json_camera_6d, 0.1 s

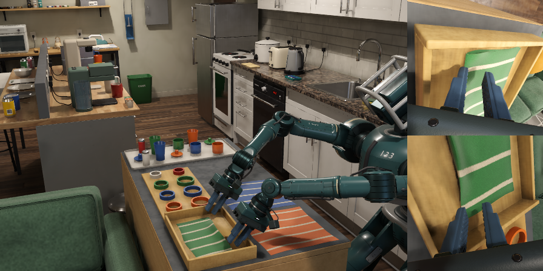R 28 264 1563, -54 84 3, -77 -47 -43, 20. L 97 331 1379, -56 81 17, -78 -45 -43, 20. Base. Camera 811, -2 -95 -32
{"right": {"position": [0.028, 0.264, 1.563], "rotation": [0.350, 0.258, -0.901, -0.769, -0.470, -0.433], "gripper": 0.020}, "left": {"position": [0.097, 0.331, 1.379], "rotation": [0.271, 0.381, -0.884, -0.780, -0.451, -0.434], "gripper": 0.020}, "base": [0.000, 0.000, 0.000]}

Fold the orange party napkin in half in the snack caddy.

{"right": {"position": [0.041, 0.242, 1.561], "rotation": [0.349, 0.257, -0.901, -0.774, -0.464, -0.432], "gripper": 0.020}, "left": {"position": [0.110, 0.311, 1.375], "rotation": [0.272, 0.380, -0.884, -0.785, -0.445, -0.432], "gripper": 0.020}, "base": [0.000, 0.000, 0.000]}
